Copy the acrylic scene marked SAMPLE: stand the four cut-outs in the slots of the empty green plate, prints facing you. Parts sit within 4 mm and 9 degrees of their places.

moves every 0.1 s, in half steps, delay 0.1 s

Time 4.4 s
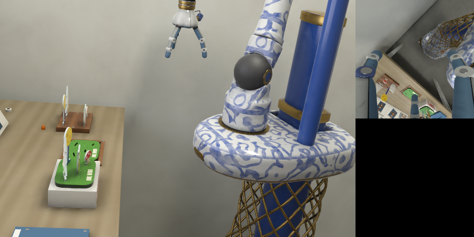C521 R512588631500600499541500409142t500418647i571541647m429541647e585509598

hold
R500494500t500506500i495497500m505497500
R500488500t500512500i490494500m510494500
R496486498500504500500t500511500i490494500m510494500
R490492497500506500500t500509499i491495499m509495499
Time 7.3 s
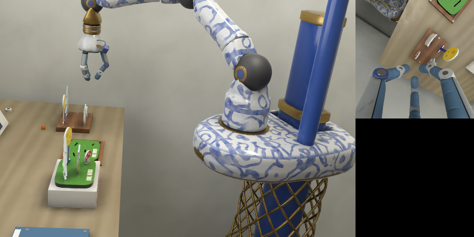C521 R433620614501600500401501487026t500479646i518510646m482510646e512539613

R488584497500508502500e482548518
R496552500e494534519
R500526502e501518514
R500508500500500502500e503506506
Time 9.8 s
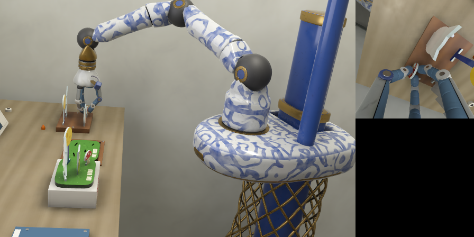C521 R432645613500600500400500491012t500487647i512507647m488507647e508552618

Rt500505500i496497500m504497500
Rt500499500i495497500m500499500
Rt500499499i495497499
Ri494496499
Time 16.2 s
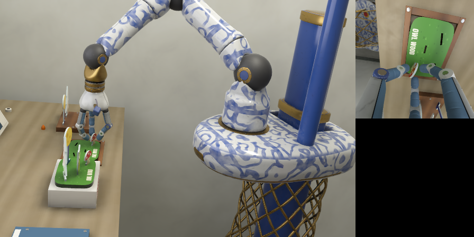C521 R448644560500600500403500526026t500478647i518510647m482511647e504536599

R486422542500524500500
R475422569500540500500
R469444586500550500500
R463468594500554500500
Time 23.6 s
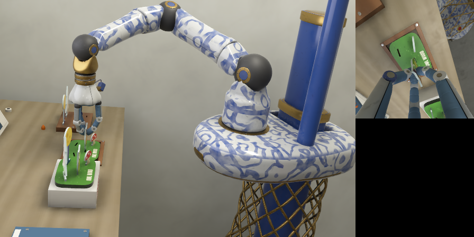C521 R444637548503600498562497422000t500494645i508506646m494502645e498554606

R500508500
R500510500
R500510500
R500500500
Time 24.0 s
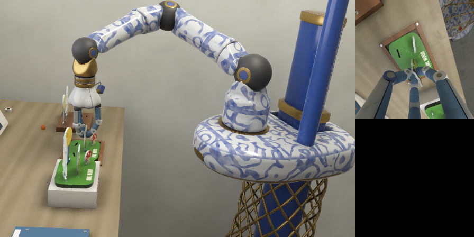C521 R444639548503600498562497422000t500494645i508506646m494502645e497554606

hold
R500500500
hold
hold
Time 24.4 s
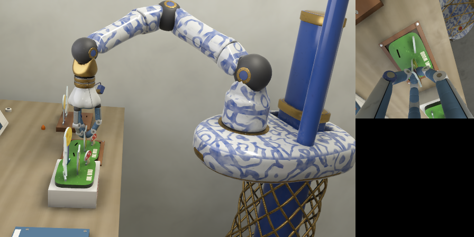C521 R444639548503600498562497422000t500494645i508506646m494502645e497554606

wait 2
R500496500
R500494500
R500496500500498500500
R500500500500494500500
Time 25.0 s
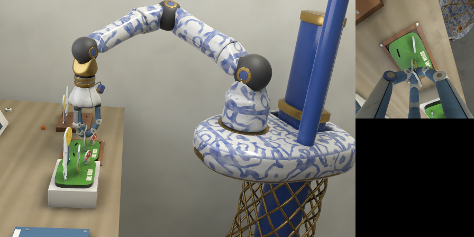C521 R444638548503600498562497422000t500494645i508506646m494502645e497554606

R500504500
R500508500
R500510500
R500512500
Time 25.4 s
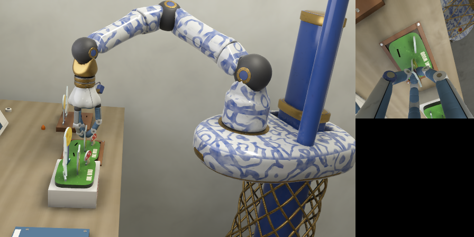C521 R444639548503600498564497423000t500494645i508506646m494502645e497555606

R500512500
R500510500
R500500500
hold
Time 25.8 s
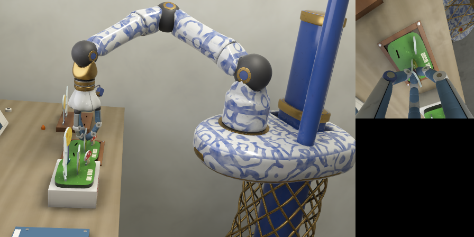C521 R444641548503600498564496423000t500494645i508506646m494502645e497555606

hold
hold
hold
hold
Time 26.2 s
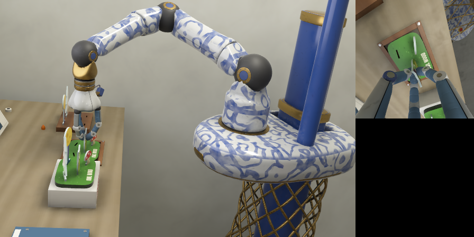C521 R444641548503600498564496423000t500494645i508506646m494502645e497555606

Rt500526481i467479469m533483469
Rt500513492i482489488m518491488
Rt500499500i499500500m501500500
Ri501500500m499500500
Rt500499500i501501500m499501500
Rt500499499i501501499m499501499
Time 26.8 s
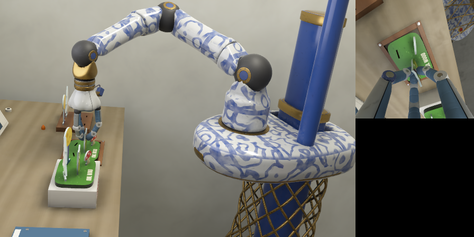C521 R444641548503600498564496423003t500491646i510507647m493502646e497555606

Rt500498499i502501499m498502499
Rt500491500i508504499m492506500
Rt500490501i510504500m490507501
Rt500491501i507503500m492506501
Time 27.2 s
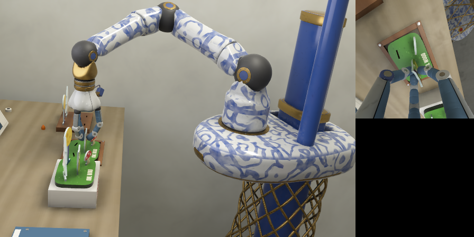C521 R444641548503600498564496423010t500488645i513509646m490504645e497555606

Ri502500501m495504501
hold
hold
R500490500
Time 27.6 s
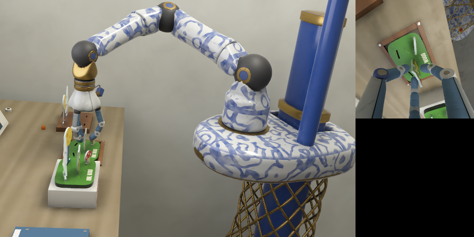C521 R444641548503600498564497423026t500479646i519511647m482510646e497555606

R500474500
R500450500
R500426500
R497412508
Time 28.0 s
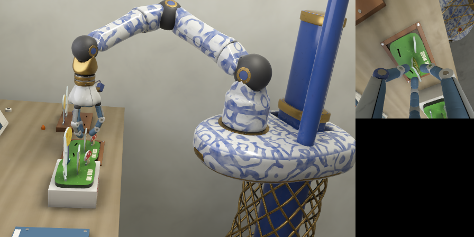C521 R444634548503600498564497423026t500479646i518511647m482510646e499551605

R490408523
R477426551500502500500
R462450582
R453474607502504500500
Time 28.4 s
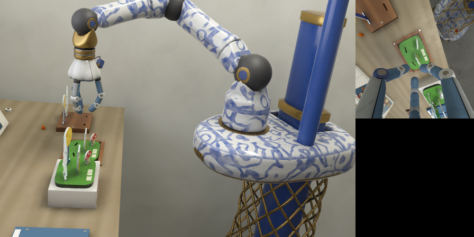C521 R442618553502600498564497423026t500479646i518511647m482510646e502545606

R450490618502504502500
R448498620502504502500
R446502624502504502500
R446502622502504502500
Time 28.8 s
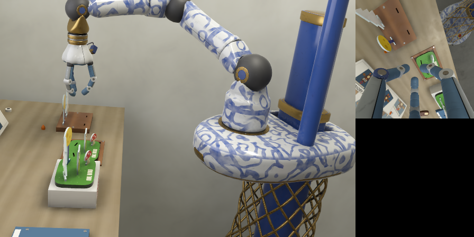C521 R431614576502600498562497421026t500479646i518511647m482510646e504548611

R446500622504506504500
R449504614
R456506597504504502500
R467512572
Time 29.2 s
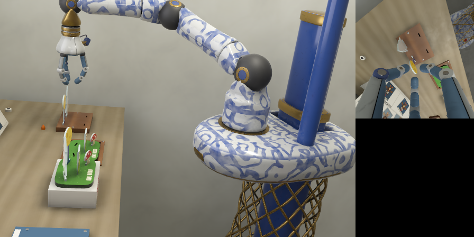C521 R420615601501600499559498419026t500479646i518511647m482510646e500555610

R482518540
R492514517
R496508504502500502500
hold
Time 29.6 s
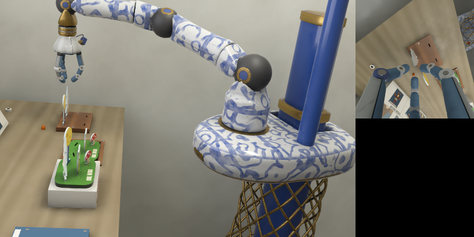C521 R415618612501600499558499419026t500479646i518511647m482510646e496560607

hold
R500500500
R500510500
R500522500
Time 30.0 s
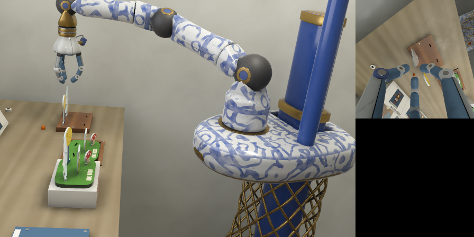C521 R415618612500600500558500419026t500479646i518511647m482510646e496560607

R500534500
R500540502
R502542502
R500538500
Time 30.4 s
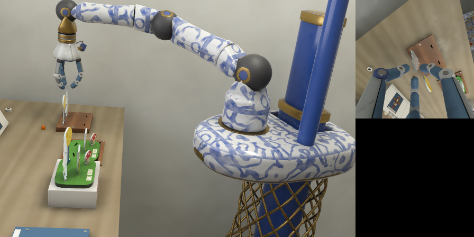C521 R415624612500600500558500419026t500479646i518511647m482510646e496563609

R500528498
R500520498
hold
hold
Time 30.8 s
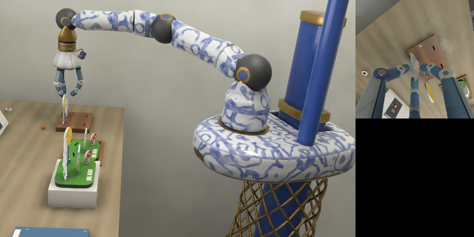C521 R415631612500600500558500419026t500479646i518511647m482510646e496566610

hold
hold
R500500500t500502500i497498500m502499500
Rt500505500i495497500m504498500
hold
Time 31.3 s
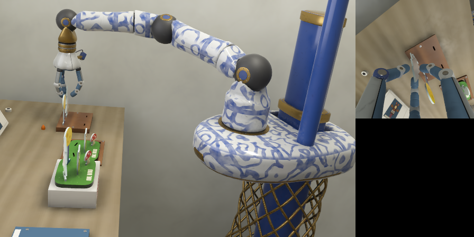C521 R415631612500600500558500419024t500480646i517510647m482510646e496566610

Rt500505500i495497500m504498500
Rt500505500i495497500m504498500
Rt500505500i495497500m504498500
Rt500505500i495497500m504498500
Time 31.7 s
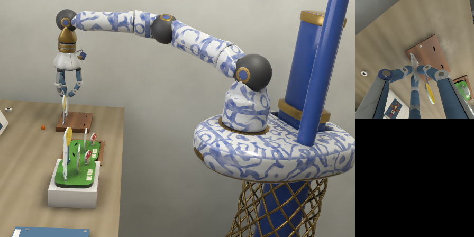C521 R415631612500600500558500419012t500486647i511506647m487508647e496566610

Rt500505500m504498500
Rt500499500i499500499m504497500
Rm505497500
Rm506497499
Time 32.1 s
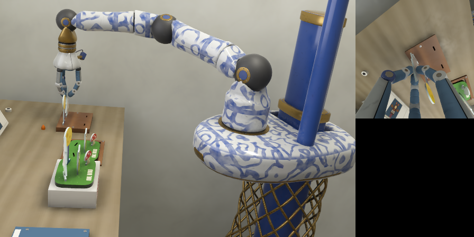C521 R415631612500600500558500419007t500488647i510506648m490505647e496566610

Rm506497499
Rt500512494i484491490m515492490
Rt500523486i471483477m527486477
Rt500529479i463479465m534482465
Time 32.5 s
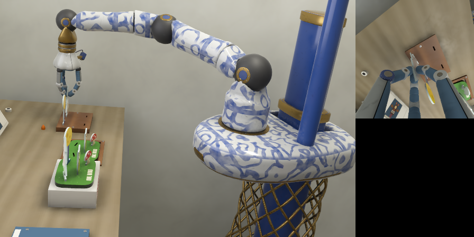C521 R415631612500600500558500419000t500491645i510504646m495501646e496566610

Rt500527481m532483467
R500496500i464481467
R500482500
R500460500
R500430498500502500500
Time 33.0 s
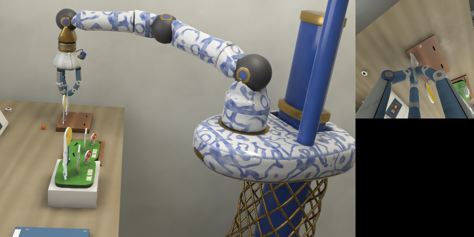C521 R415629612500600500558500419000t500493644i509504646m495501645e496564609

R503406492500508500500
R508392479500524500500
R514394462500544500500
R520418440500570500500
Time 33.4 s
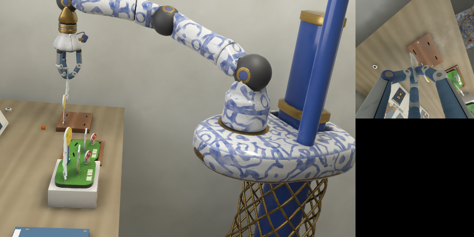C521 R415612610500600500551500414000t500493644i509504646m495501645e497557607

R524444419500594500500
R531472406500608500500
R534490400498616502500
R534500400498618502500
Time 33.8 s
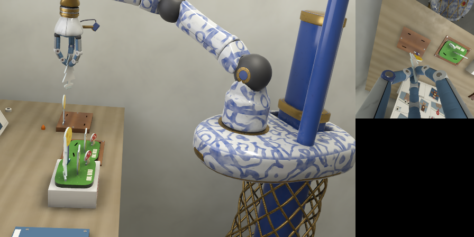C521 R421599594500600501491501400000t500493644i509504646m495501645e501546605

R532502398498620500500
R532504396498620500500
R534506396496620500500
R534526400496620502500e508458457
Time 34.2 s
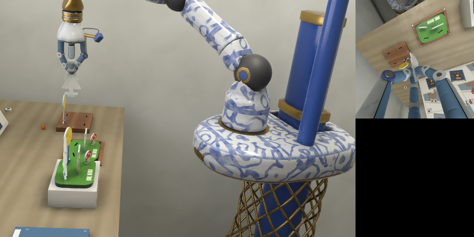C521 R428599573500600501419501442000t500493644i509504646m495501645e505536600

R534550398498620502500
R530568400498614500500
R529578409496606500500
R523582429498584502500
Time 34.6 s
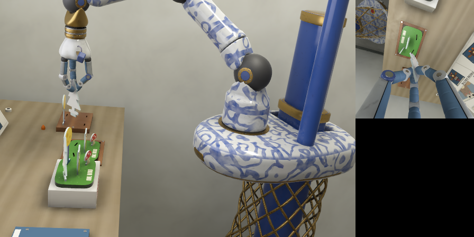C521 R435608552500600501403500522000t500493644i509504646m495501645e505529591

R517578450498562502500
R509562471498536500500
R505538489498516500500
R502518498
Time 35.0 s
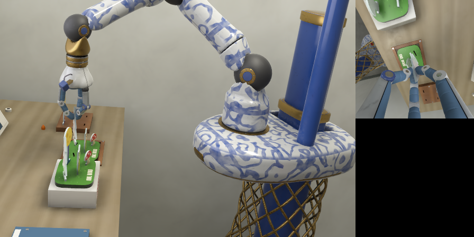C521 R439624541500600500424500564000t500493644i509504646m495501645e501531584

hold
hold
hold
hold
R500504500
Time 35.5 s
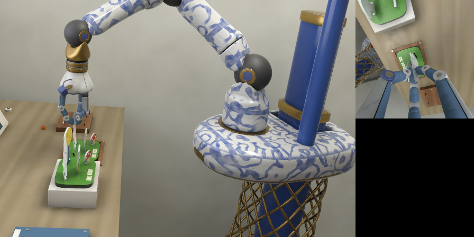C521 R439626540500600500425500566000t500493644i509504646m495501645e500532584

R500508498500500502500
R500510498e495510507
R498508498e495512511
R498510500e495510509
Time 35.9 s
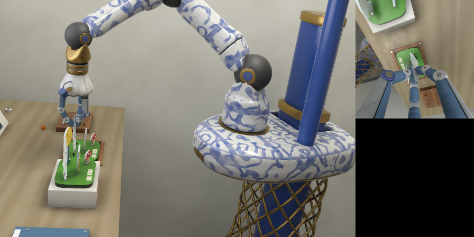C521 R439628540499600500425500566000t500493644i509504646m495501645e499533585

R500510500e496506504
R502510500
R500510500
R500510500
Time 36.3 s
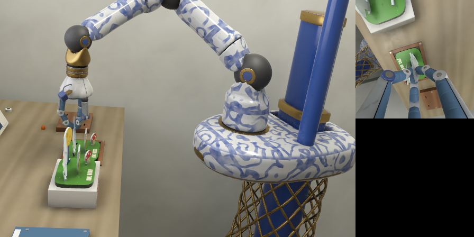C521 R439630540499600500425500566000t500493644i509504646m495501645e499534586

R500510500
R500508500
R500508500
R500510500
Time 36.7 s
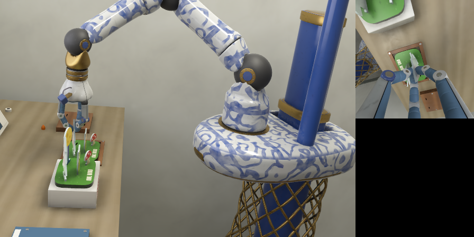C521 R439632540499600500425500566000t500493644i509504646m495501645e498535586

R500510500
hold
Rt500525482
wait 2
Rt500514492i480489486m518490486
Rt500501500i499500500m501500500
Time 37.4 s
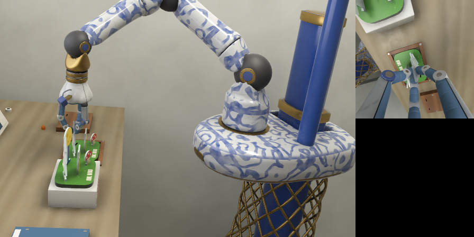C521 R439633540499600500425500566000t500493644i509504646m495501645e498536586

Rt500499500i501500500m499500500
Rt500499500i501500500m499500500
Rt500498499i501500499m499500499
Rt500498499m498501499
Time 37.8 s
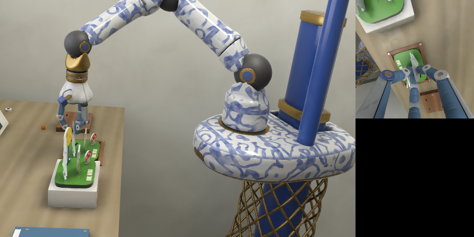C521 R439633540499600500425500566004t500490645i511506647m493502646e498536586

Rt500491500i507504499m490506500
Rt500491502i508505500m489508501
R500500500t500492502
Ri503502501
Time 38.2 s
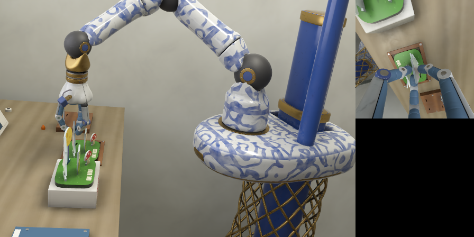C521 R439633540499600500425500566018t500483645i516508646m486506646e497536586

R500490500i500501501
R502470500
R500446502500498500500i499500500
R498426504
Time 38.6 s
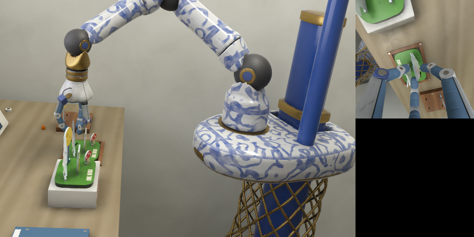C521 R439631540499600500425500566026t500479646i519511647m482510646e498535586

R490422525500488500500
R476428561500474500500
R462450596502458498500
R452478617502448498500
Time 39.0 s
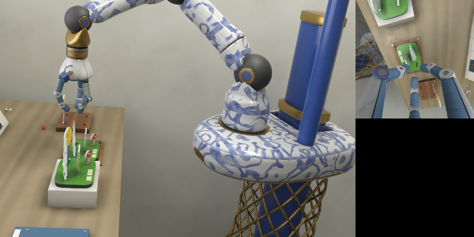C521 R436615546499600500419499558026t500479646i519511647m481510646e503530589

R447496628502444498500
R447500632502444498500
R447510632502444498500
R450524624502446500500
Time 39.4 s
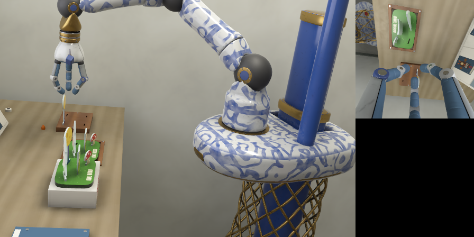C521 R424612575500600499402500518026t500479646i519511647m481510646e501542601

R462534596502456500500
R476534561502472500500
R489526527502486502500
R495512509
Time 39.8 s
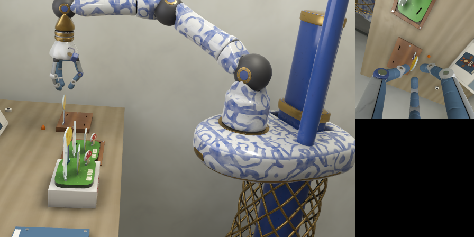C521 R417618592501600499400501492026t500479646i519511647m481510646e498550603

hold
hold
hold
R500508498
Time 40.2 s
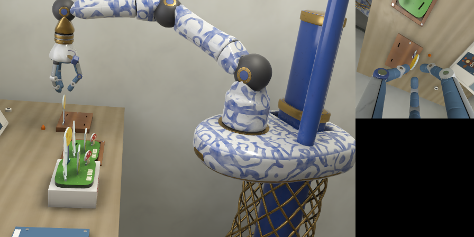C521 R417620593500600500400500490026t500479646i519511647m481510646e498551604

R500518496500502500500
R498528498
R498532500
R500534500
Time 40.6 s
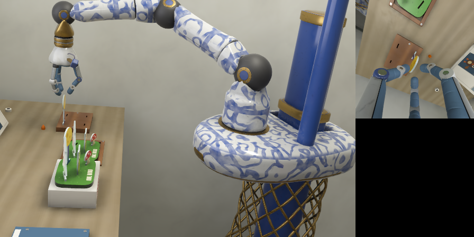C521 R416623592500600500400500491026t500479646i519511647m481510646e497552604

R502532500
R500524500
R500514500
R500506498
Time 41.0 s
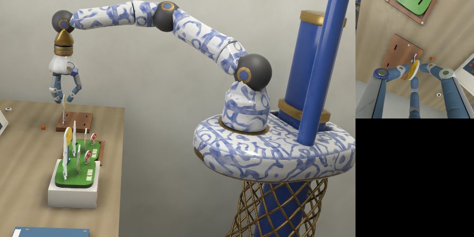C521 R416630593500600500400500491026t500479646i519511647m481510646e496555605

R500502500
hold
R500500500
hold
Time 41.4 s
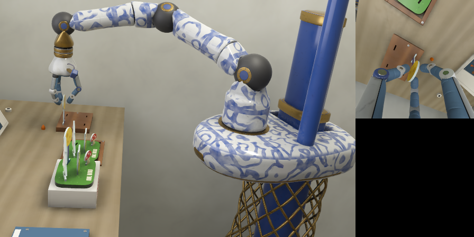C521 R416631592500600500400500491026t500479646i519511647m481510646e496556605

Rt500504500i496498500m504498500
Ri495497500
Rt500505500m504498500
Rt500505500i495497500m504498500
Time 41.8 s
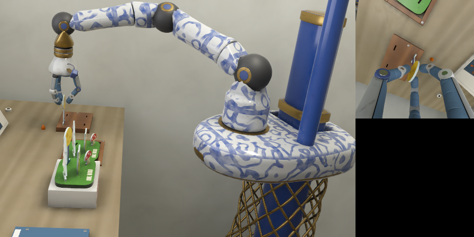C521 R416631592500600500400500491021t500482646i516509647m484509647e496555605

Rt500505500i495497500m504498500
Rt500505500i495497500m504498500
Rt500505500i495497499m504498500
Rt500501500i495497499m504498500
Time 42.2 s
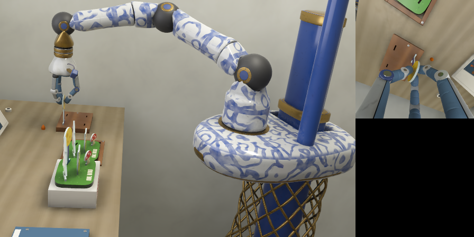C521 R416631592500600500400500491010t500488647i511506647m488507647e496555605

Rt500499500i499499500m505497500
Rm505497499
Ri501500499m505496499
Rt500505498i494496497m505496497
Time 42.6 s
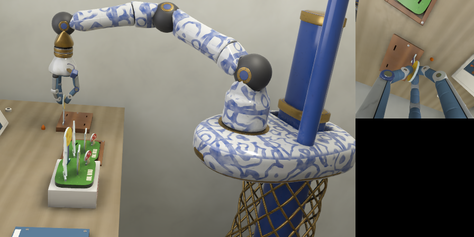C521 R416631592500600500400500491006t500487647i509505647m493505647e496555605

Rt500518491i479488486m518489486
Rt500528482i468482473m529483473
R500494500t500530478i466480466m533480466
R500482500i467480467
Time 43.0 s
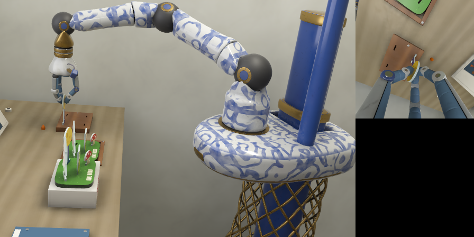C521 R416631592500600500400500491000t500490646i505504645m495504646e496555605

R505470491500502500500t500529480
R515464472500506500500t500528480
R525466451500510500500
R537480430500514500500e517454490
